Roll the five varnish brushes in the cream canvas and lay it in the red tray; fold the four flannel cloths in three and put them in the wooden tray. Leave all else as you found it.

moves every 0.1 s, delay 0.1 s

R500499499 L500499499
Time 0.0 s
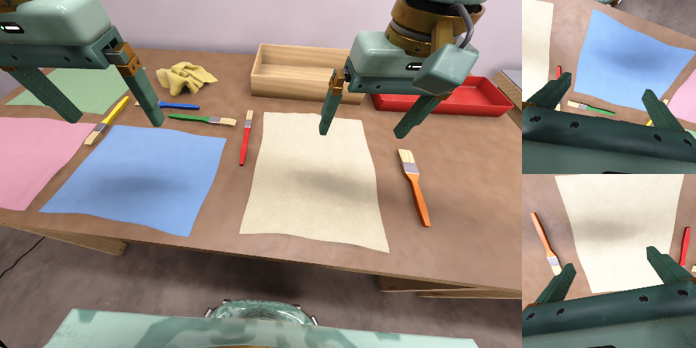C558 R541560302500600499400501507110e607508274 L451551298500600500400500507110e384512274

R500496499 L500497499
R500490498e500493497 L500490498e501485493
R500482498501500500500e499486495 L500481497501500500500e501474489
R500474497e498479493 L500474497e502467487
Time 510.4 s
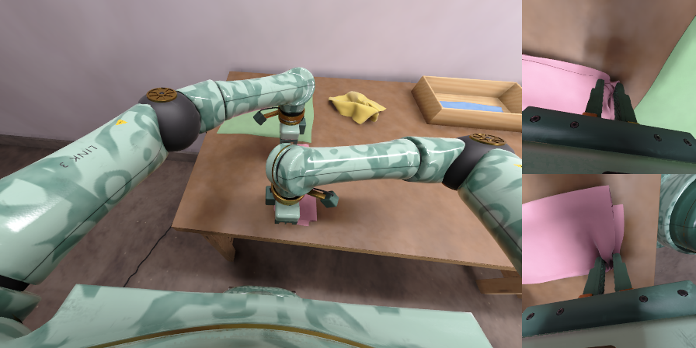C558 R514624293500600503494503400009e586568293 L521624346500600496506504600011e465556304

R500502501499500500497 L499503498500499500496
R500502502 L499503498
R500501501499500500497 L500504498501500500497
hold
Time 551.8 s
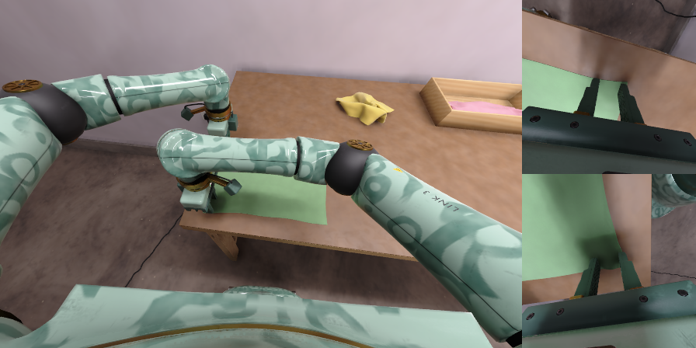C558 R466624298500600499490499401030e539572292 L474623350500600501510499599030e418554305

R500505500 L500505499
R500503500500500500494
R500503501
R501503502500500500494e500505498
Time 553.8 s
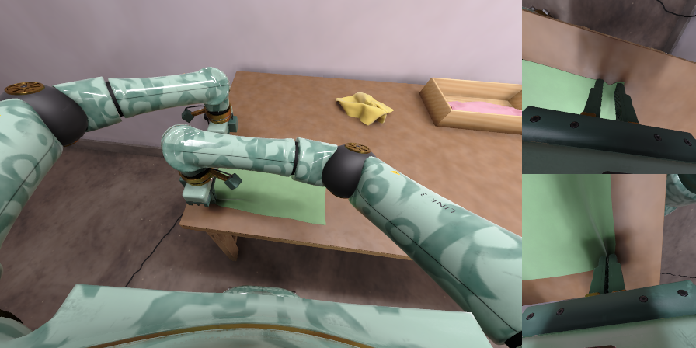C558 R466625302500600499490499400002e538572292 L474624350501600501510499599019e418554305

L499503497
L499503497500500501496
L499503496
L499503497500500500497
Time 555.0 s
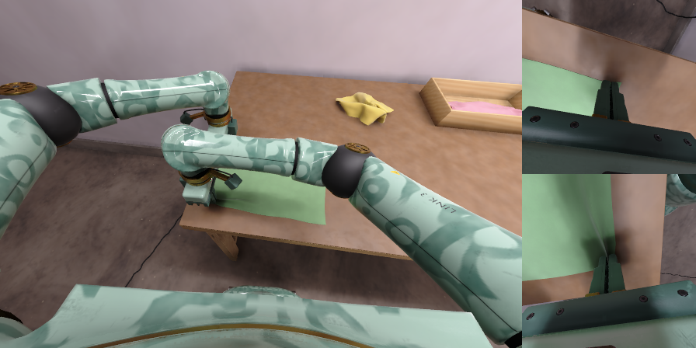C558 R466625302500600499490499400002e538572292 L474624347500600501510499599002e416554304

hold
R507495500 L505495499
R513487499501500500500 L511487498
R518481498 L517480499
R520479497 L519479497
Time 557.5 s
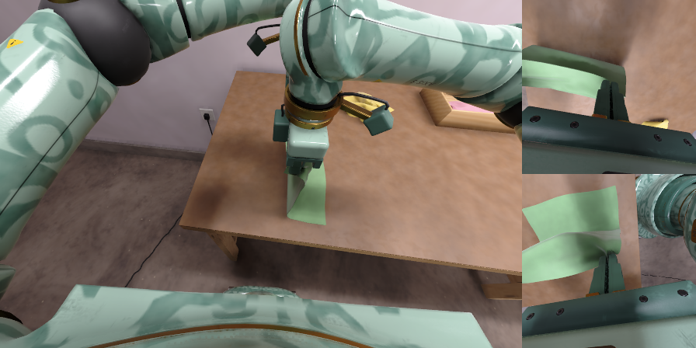C558 R518581297500600499489499401002e589540296 L523581342503600499511501599002e458530306

R521519497 L521519497500500497500
R523520497 L523520497500500497500
R523521497e521522487 L523521497500500496500
R523521497e522523485 L523522497500500496500
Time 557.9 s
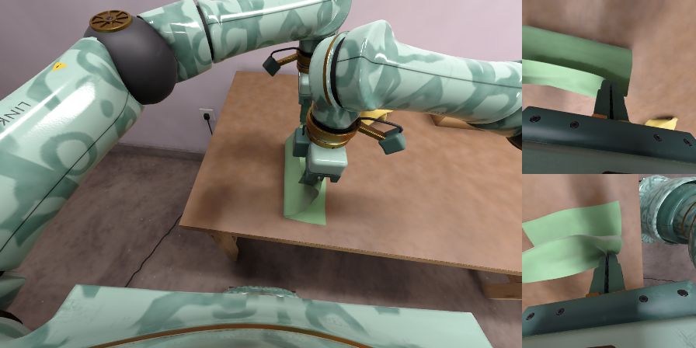C558 R527590296500600499489499401002e598548292 L532590341507600499511501599002e465536305

R524521496 L523522497500500497500
R524521496 L523521496500500497500
R522520497 L522519496500500497500
R519518497 L519518497500500497500
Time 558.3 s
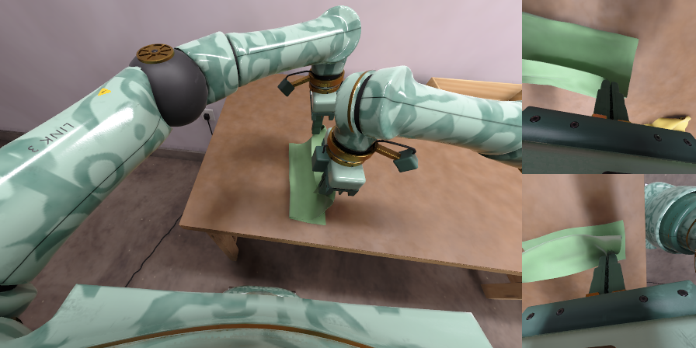C558 R536599295500600499489499401002e607556284 L541599340512599498511501599002e473543302

R517515497 L517515498
R514512497 L514513498
R509507498 L509507498
R503502500501501499500 L503502499
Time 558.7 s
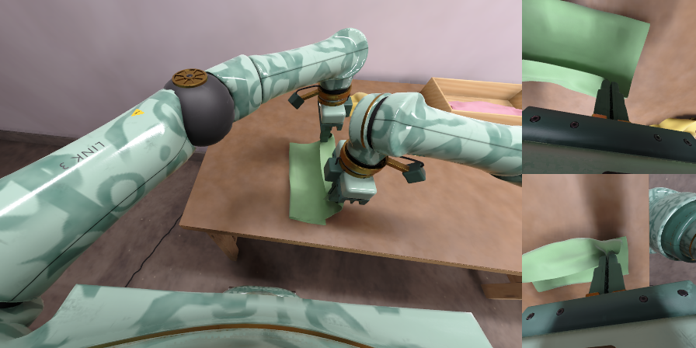C558 R542604294499600499489499401002e612560280 L547604339513599498512501599002e480546298

R500500500
hold
hold
hold
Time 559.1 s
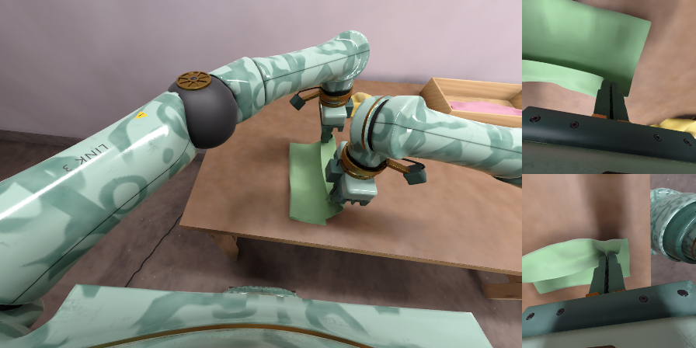C558 R542604295500600500489500401002e612560279 L547604339514599498511500599002e481546297

R493505500 L493505500500500501500
R486511501 L486511501500500503500
R481515502e483517508 L480516502500499503500
R479517502 L478517502500500504500
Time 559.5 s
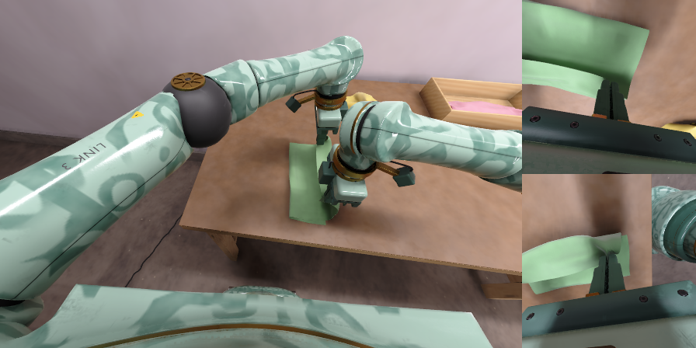C558 R538608295501600500489500401002e608564281 L543608340511599499511500599002e477548299

R477519502 L477519502501500504500e482505509
R476520503 L476519502501500504500
R477520503 L475519503500500504500
R478519502 L477518503500500504500
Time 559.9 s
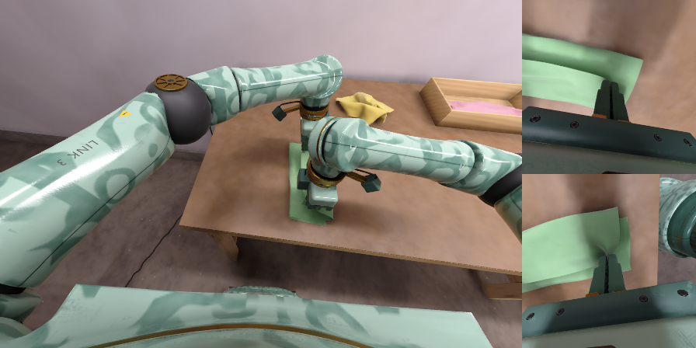C558 R529616296501600500489500401002e601569284 L534615341506600500511500599002e471550302

R481516502 L480517502500500504500
R484513502 L484513501500500504500
R491507501 L490507501
R497502499 L496502500
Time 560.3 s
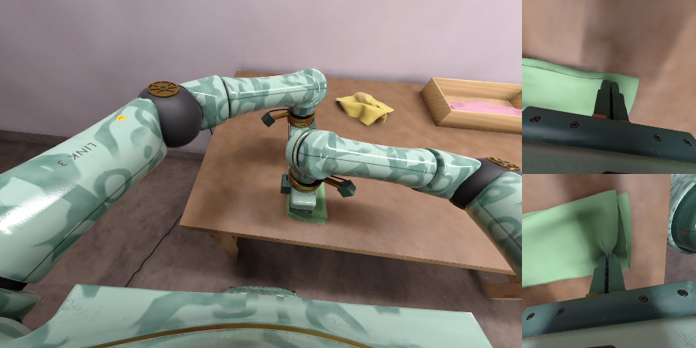C558 R522622297501600500489500401002e593575286 L526622342500600499511501599002e466554304

L499500499
R500500499
hold
R498501500501500500500 L498501500
R496503500502500500510 L497502500499500500510
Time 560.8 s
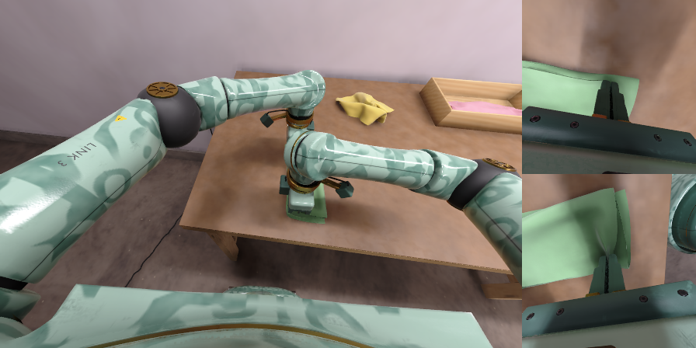C558 R522622297500600500489500401002e593575286 L526622342500600499511500599002e466554304

R496503497 L497503502
R498502494500500500518 L499502505499500500512
R499501493 L501501506
R500500493500500500511 L501500506500500500511
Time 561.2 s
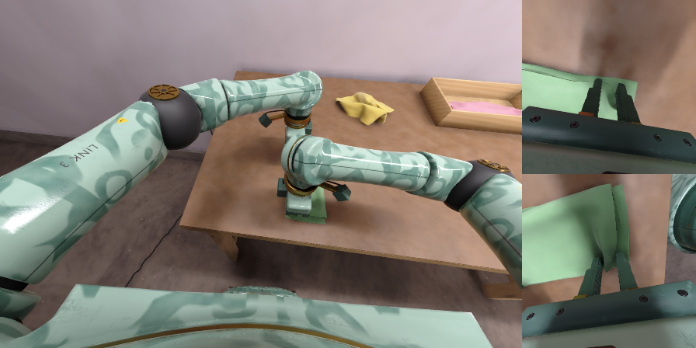C558 R521624296500600501489501401023e592577286 L525623344500600498511502599023e468555303

R499499493 L500500506
R499499494 L500499506500500500500
R499495495501500500500 L500495506499500500500
R499491497 L499491507498500500500
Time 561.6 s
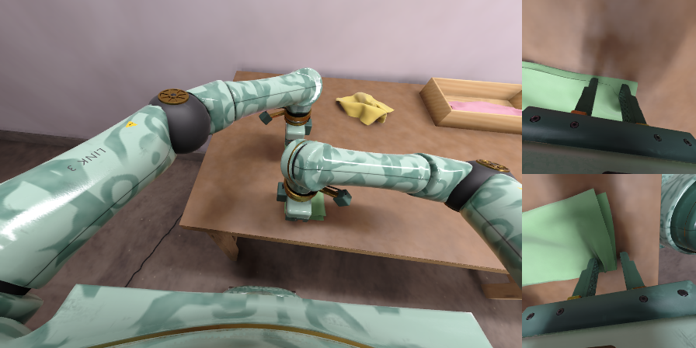C558 R520624294500600502489502401034e592576286 L525623346500600498511502599034e470555302

R498492499 L499493507
L498497507
R499499500
hold
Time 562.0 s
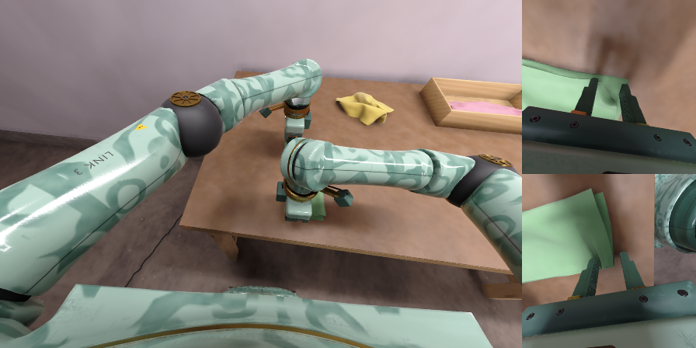C558 R520621293500600502489502401034e592574287 L525621350500600496511504599034e476555299

L500500500
hold
hold
R499500502 L501498496
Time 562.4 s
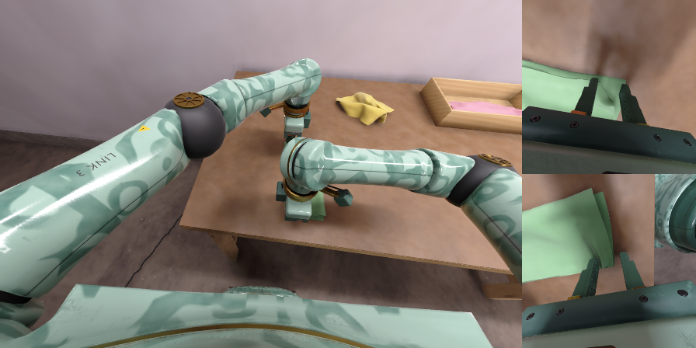C558 R520621293500600502489502401034e591574287 L525621350500600496511504599034e476555299

R499501503e499505498 L501498491
R499502504 L501498486501500500500
R499503503 L502499484502500500496
R499504502 L502499483502500500500
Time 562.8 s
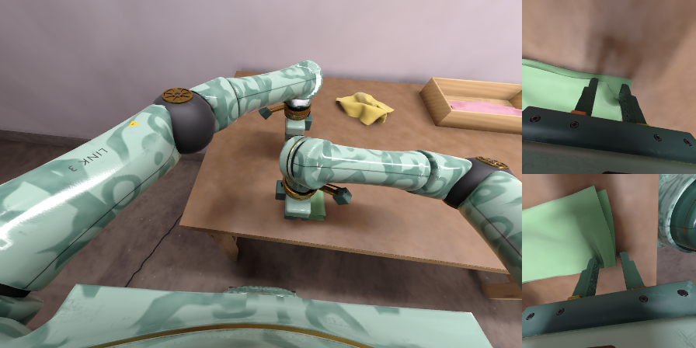C558 R519622295500600502489502401034e591576287 L525621345500600497511503599033e468554303

R500505501 L502501484502500500500e486494506
R500506500 L501503486
R500505500500500500496 L501505489501500500500
R500503501 L501506494501500499497
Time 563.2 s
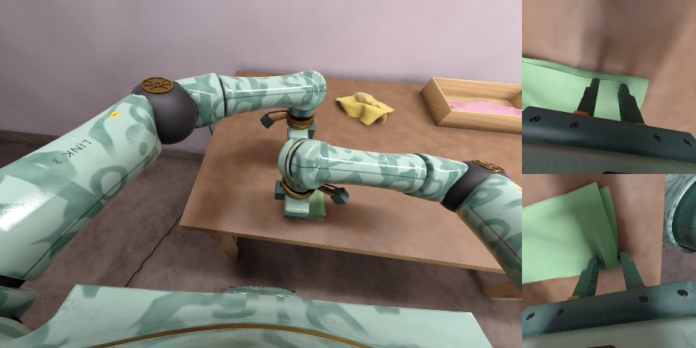C558 R519624295500600502489502401033e591578286 L526622339500600500511500599030e463552305

R500501501500500500493 L500507497500500500493
R500501502 L500504498
R501501502500500500493 L500502498500500500494
R501501502 L500502497
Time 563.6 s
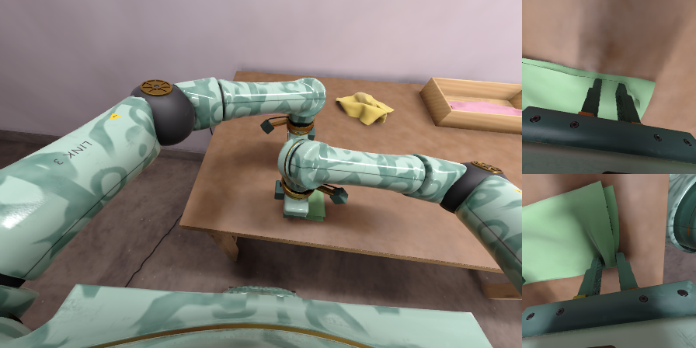C558 R519624296500600502489502401024e591578286 L526624338500600501511500599023e463553305

R500502502500500500493 L499501497500500500496
R500501503 L499501497
R501502503500500500496 L500501497499500500495
R501502503 L500501497
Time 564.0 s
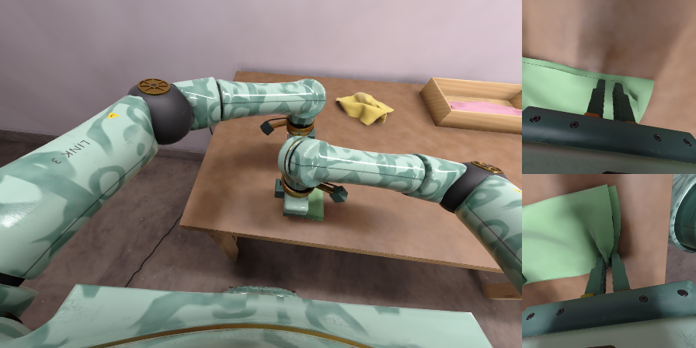C558 R519624297500600503489503401004e591578286 L526624337500600501511499599008e462553305

R501502502500500500497 L500501497500500500497
R501502502 L500501497
R501502502 L499501497
L499501497
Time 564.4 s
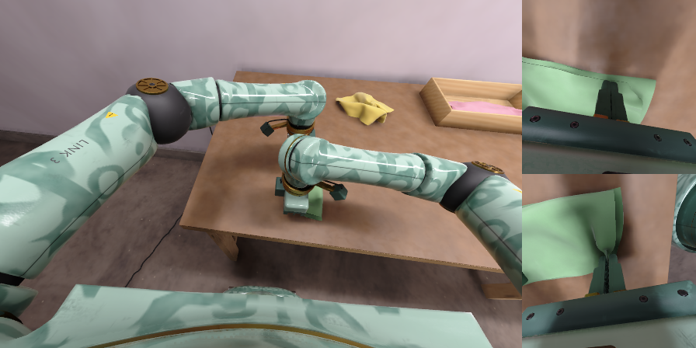C558 R519624298500600503489503401003e591578286 L526624336500600501511499599000e461553305

L500501497
R500502500500500500504
hold
hold
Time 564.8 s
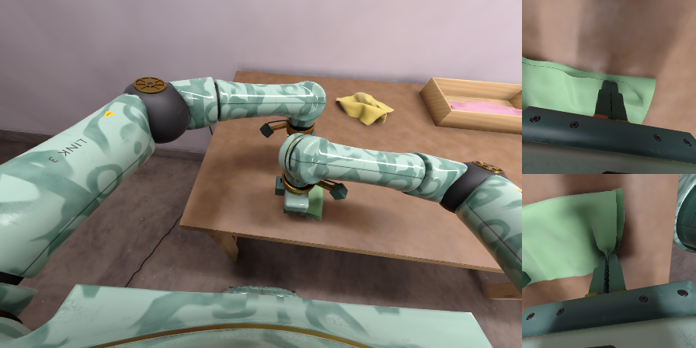C558 R520624298500600503489503401003e591577286 L526624335500600501511499599000e461553306

hold
hold
hold
L500501500
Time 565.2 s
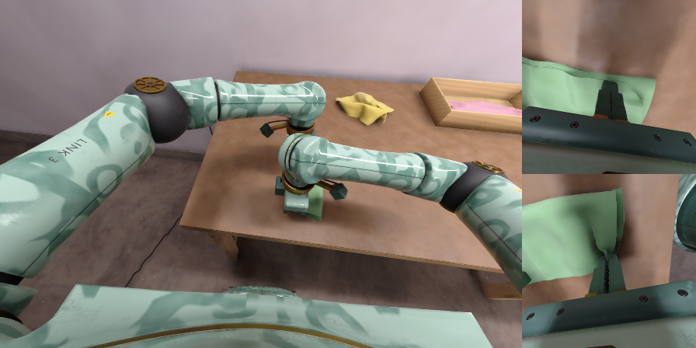C558 R519624298500600503488503401003e591577286 L526624335500600501511499599000e461553306

L500501503
L501501507
L501501509
L501502510
L500502510
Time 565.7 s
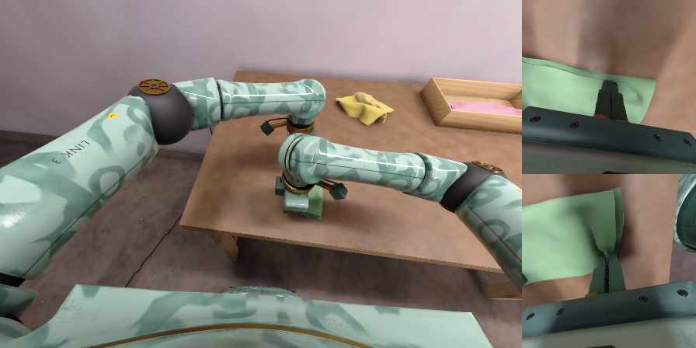C558 R519624298500600503488503401003e591577286 L526624338500600500511500599000e463554305

L500501509
L500498508500500500500
L500494508499500500514
L500493511
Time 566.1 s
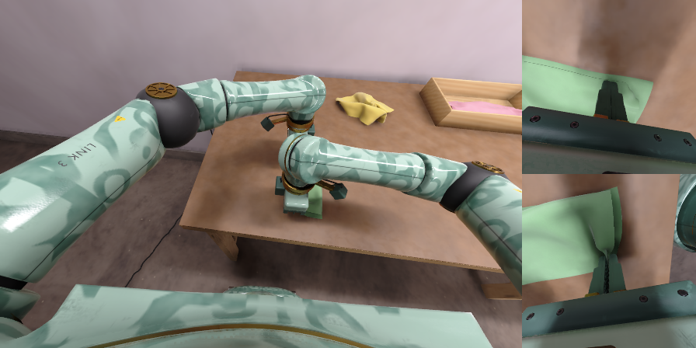C558 R519624298500600503488503401003e591577286 L526623341500600500511500599000e466554304

L500493513499500500518
L500496515499500501500
L501498515499500500515
L501499513
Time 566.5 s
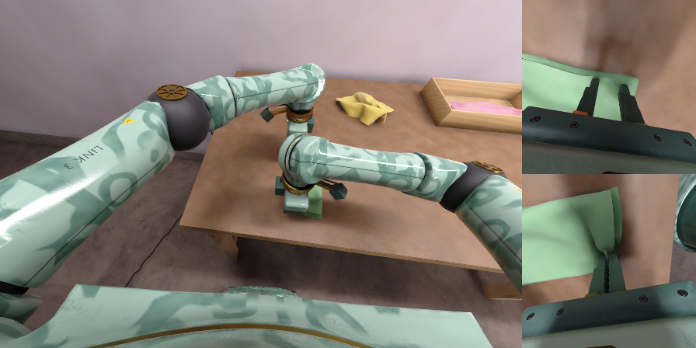C558 R519624298500600503488503401003e591577286 L527621347500600498511502599045e474554300

L499500509500500500500
L499501503
hold
L499501500500500500500
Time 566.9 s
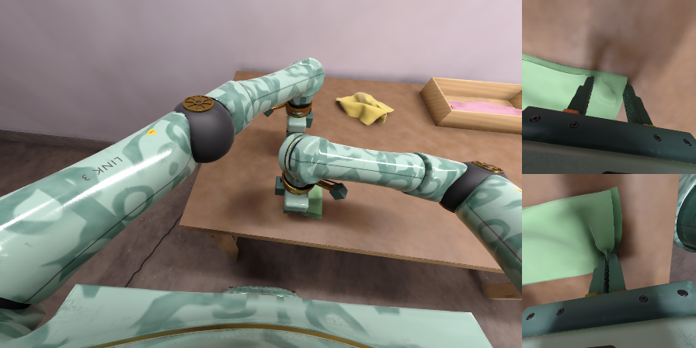C558 R519624298500600503488503401003e591577286 L526621350500600498511502599046e479555298

hold
hold
R500500498 L501499499
R500499496 L500499498500500501497
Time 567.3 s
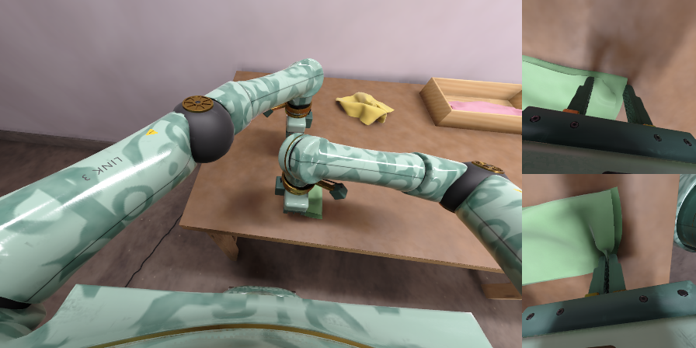C558 R519624298500600503488503401003e591577286 L526621350500600497511502599046e479555297

R500499493 L500499498
R500499491 L499499497e492504503
R499499491 L500499497e490504504
R499500493 L499500498501500500500e491502504
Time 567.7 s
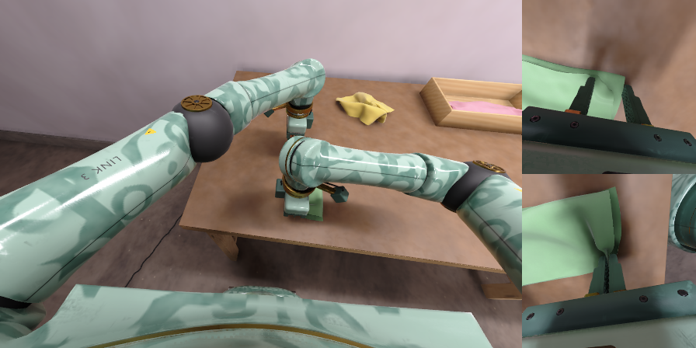C558 R519624296500600503489503401003e591577286 L526621349500600497511503599043e477556299

R499500496 L500500498
hold
hold
R500500499
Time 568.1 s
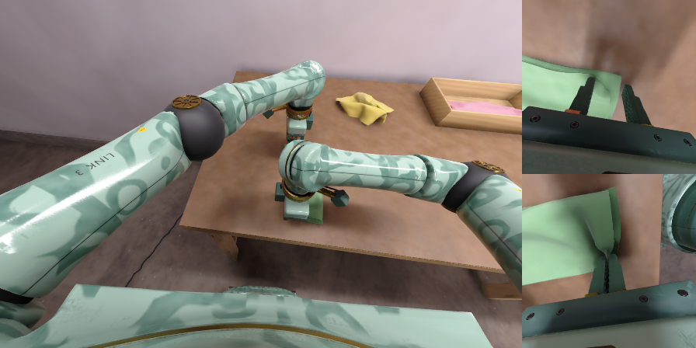C558 R519624294500600503489503401003e591577286 L526621349499600498511502599043e475556299

hold
L500500499
L499502498499500500503
L499503498
L499503499499500500500
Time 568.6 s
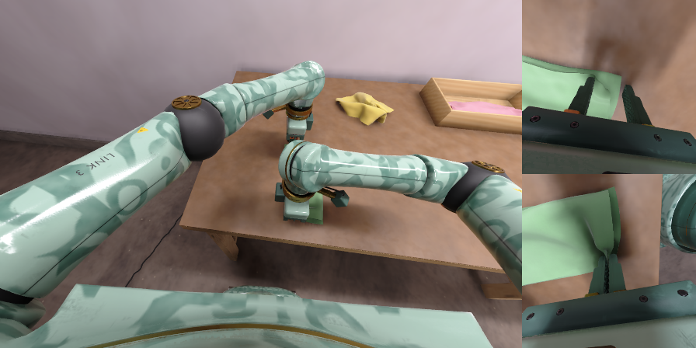C558 R519624294500600503489503401003e591577286 L526622348499600497511503599046e476556299

L500503499
L500504499
L500505499
L499505499500500500493
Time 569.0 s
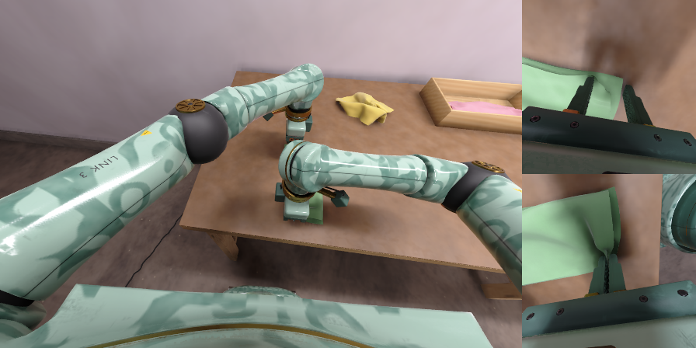C558 R519624294500600503489503401003e591577286 L526623348499600497511503599046e477557298

L499503499
L499503498500500500493
L499503497
L499503497500500501493
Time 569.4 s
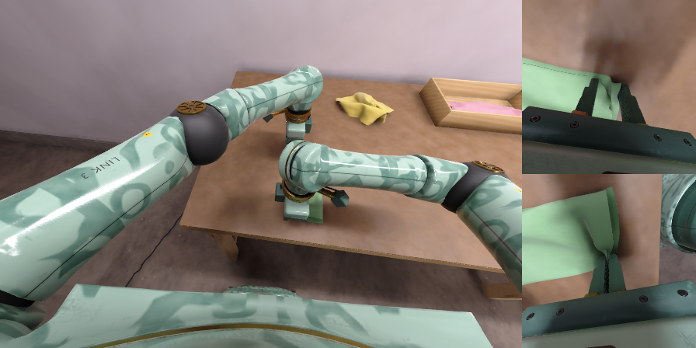C558 R519624294500600503489503401003e591577286 L526624348500600496511504599033e476557299

L499503497
L499503498501500500493
L499503497
L499503498501500500493
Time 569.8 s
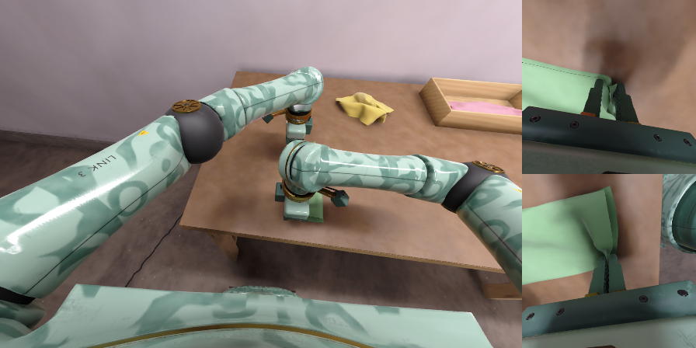C558 R519624294500600503489503401003e591577286 L526624346500600496511504599019e473558300

L499503497
L499503498500500500495
L499503497
L499503497500500500497
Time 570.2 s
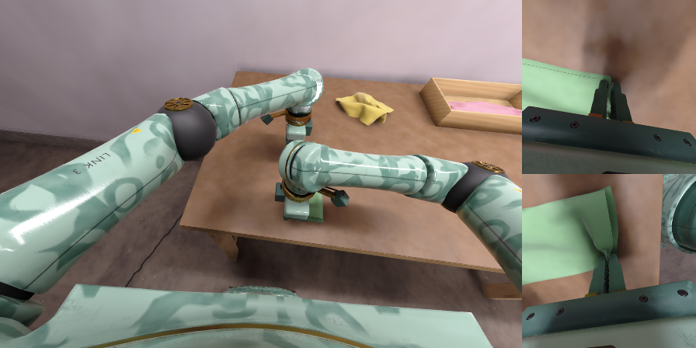C558 R519624294500600503489503401003e591577286 L526624345500600496511504599007e471558301

hold
L499503499
hold
L499503499501500501497
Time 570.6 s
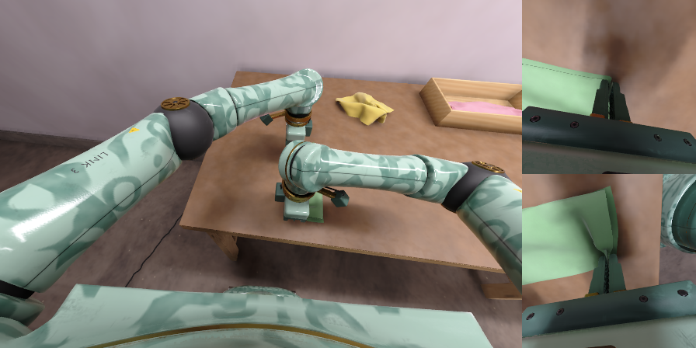C558 R519624294500600503489503401003e591577286 L526624345500600496511504599005e470558301

L499503499501500501504
hold
L499503500
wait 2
R500498500 L499499500500500499500
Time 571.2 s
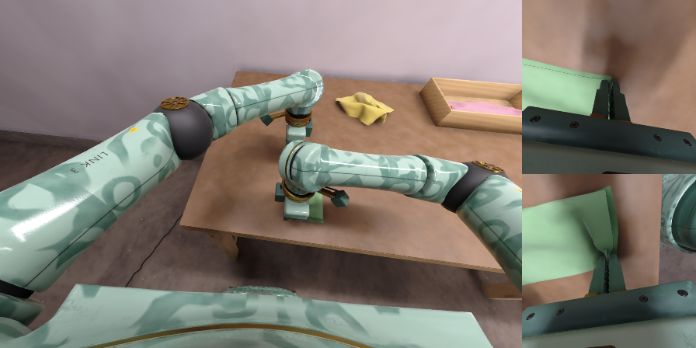C558 R519624294500600503489503401003e591577286 L526624344499600497511503599005e470558301

R500494500 L500494500
R501489500 L501488500500500499500
R503485499 L503484500500500498500
R505481498 L505481500
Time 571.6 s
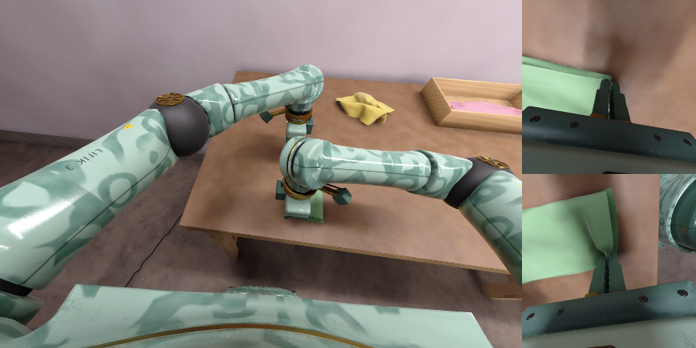C558 R520620294500600503489503401003e592574287 L526620344501600496512504599004e468556302

R506481499 L505480500500500498500
R504487499 L504486499
hold
hold
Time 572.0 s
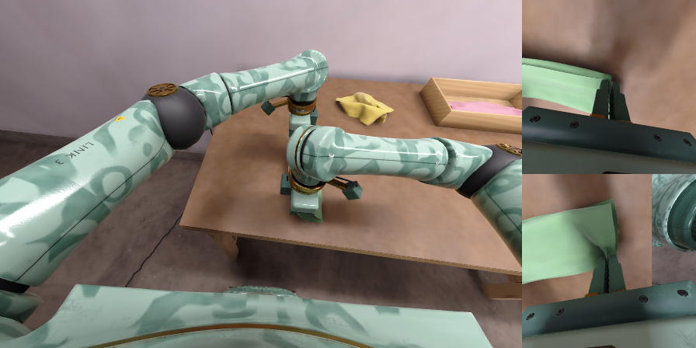C558 R521615294500600503489503401003e593570289 L528615344503600496512504599004e468554303

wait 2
L500499500
hold
R501497499 L501497500
R505489499500500498500e500491504 L505490499
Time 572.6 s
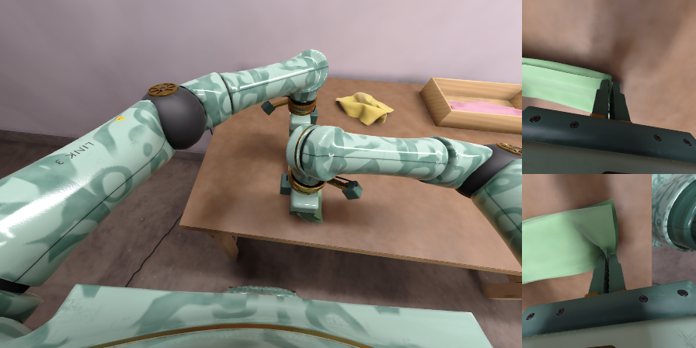C558 R522615294500600503489503401003e593569289 L528614344503600496512504599004e468554303

R509481498500500496500e501481507 L509482499
R510477498499500496500e502476507 L510478499500500499500
R509477498499500496500 L509477499500500498500
R507477499 L508477499500500497500
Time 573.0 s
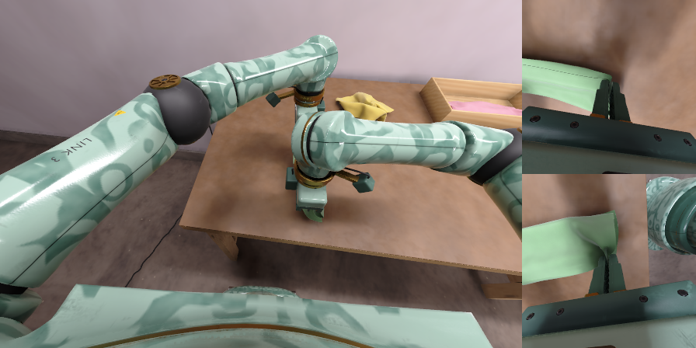C558 R525607294505600502489503401003e594563291 L531607344504600496512504599004e470550302

R506478499499500498500 L506478500
R506478499499498498500 L503478501500498498500
R507478500500496499500 L500478502500496499500
R509478502500493499500 L495478504501493499500
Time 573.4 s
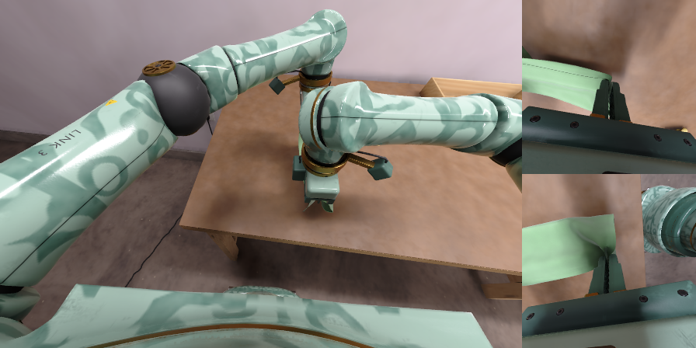C558 R528598293508600502491503400003e595553293 L533598344507600495510504599004e471546302

R511479503499490499500 L493478504500490499500
R511481504499488499500e509491496 L490481505500488499500e487486506
R511484505500488499500e508495496 L489483505500487500500
R511487506500487499500 L488486506501487500500
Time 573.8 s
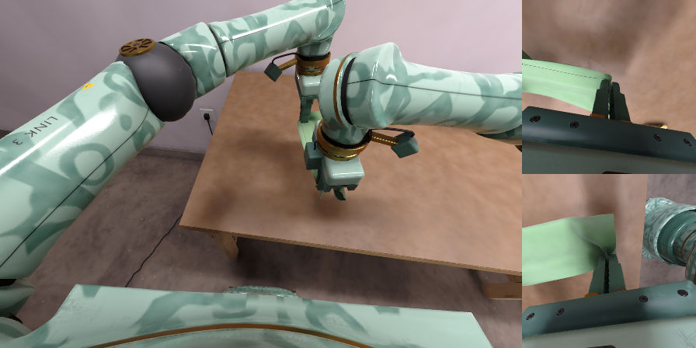C558 R533589295508600503507503400003e600546291 L530589346508600497493504600004e466539305

R510488508500487499500 L486488506500486499500
R509490511500486498500 L483490508500486499500
R508491513500486498500 L481491509501485500500
R507492515500485499500e505494497 L479491509501484500500
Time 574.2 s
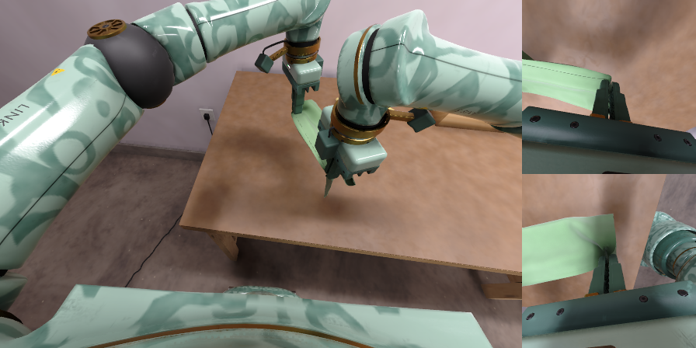C558 R536585299509600505525503403003e602545290 L525585348510599498477504597004e461537306

R506492517500484499500 L478492509501483500500
R504492520500483499500e500496500 L476493510500483500500
R503494521500483499500e499498501 L475494510500483500500
R503494523501483499500e498500501 L474493509501482500500
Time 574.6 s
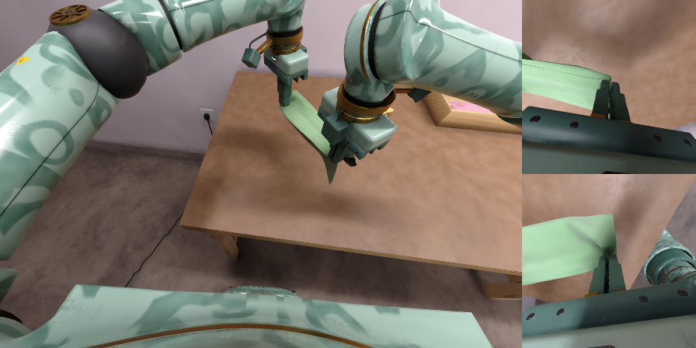C558 R538581308508599507549502413003e603543289 L515582352511599501452504588004e450534308

R503494523501483499500e497500501 L474494508501482500500
R502495522501483499500e496500502 L475494506501483500500
R501496523501484499500e495502503 L476495506501483500500
R501496523501484498500e494501504 L478496505501483500500
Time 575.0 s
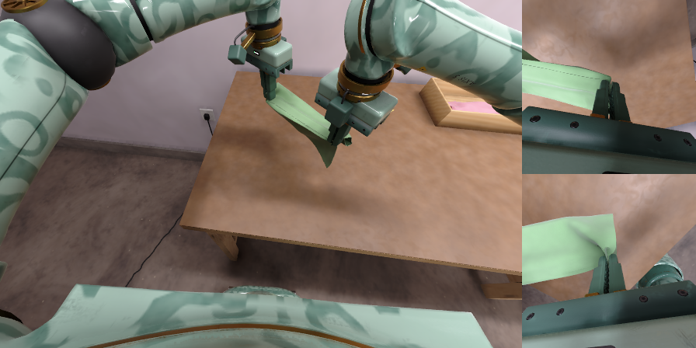C558 R539580318506599510569503428003e602544290 L506579354511599505432504574004e441531309

R501496523501485498500e494500504 L479496504501483500500
R501496522501485499500 L480496503501484500500
R500496523501485499500 L480496503501485501500
R499497523501485499500 L480497502501485501500
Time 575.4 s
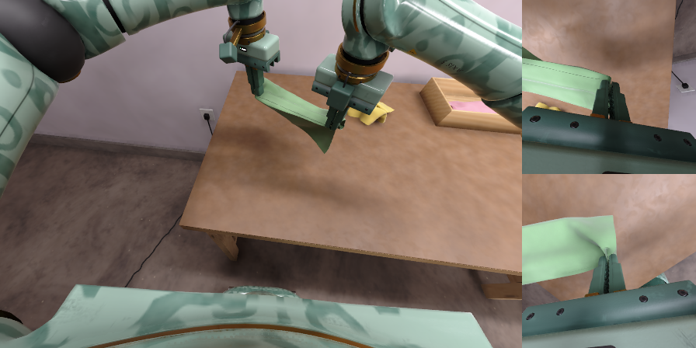C558 R539577328505599512583503445003e599546292 L498577356511599508418505557004e434528308

R498498522501486499500e490504505 L481497502502485501500
R498497522501487498500e490501505 L482497502502485500500
R498497522502487498500e488503505 L483497501501486500500
R497498522502487499500 L484498501501486501500
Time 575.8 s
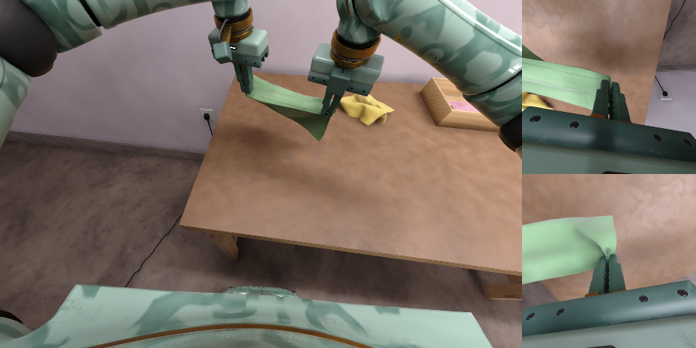C558 R537576337503599514593503463003e594547294 L492576356510599512408505539004e428526307

R497499521501488499500 L485498501501486501500
R497499520501488499500 L485499500501487501500
R496499519502489499500e487503505 L485499500501488501500
R496499518502490499500e488500505 L487499500501489501500
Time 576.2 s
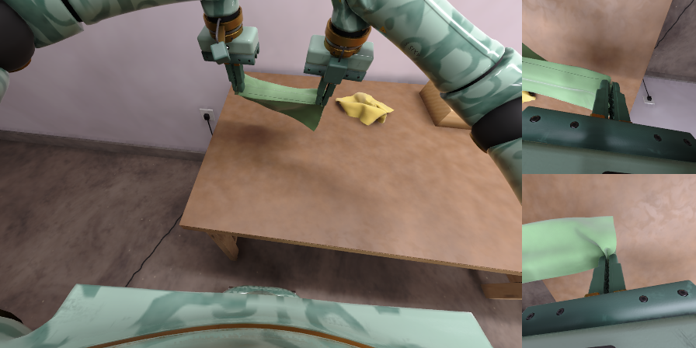C558 R535576345500599515598503480003e588550296 L487576356508599514403505522004e424524306

R496498518502490499500e488500505 L488499500501489501500
R496499517501491499500e486503505 L489499500501490501500
R497500514501493499500 L490500499501492501500
R499500508501496499500 L493500499500495501500
